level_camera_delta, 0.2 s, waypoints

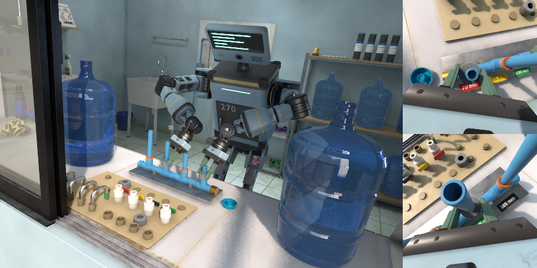R -111 512 1211, -53 77 -34, -55 -1 83, 45. L 61 512 1111, -41 87 -28, -57 -1 82, 45. Base. Camera 608, 3 29 96, 100 -10 0

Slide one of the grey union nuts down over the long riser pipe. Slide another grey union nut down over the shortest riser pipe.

R500500499498491500512 L501500499497491504512 B500500500
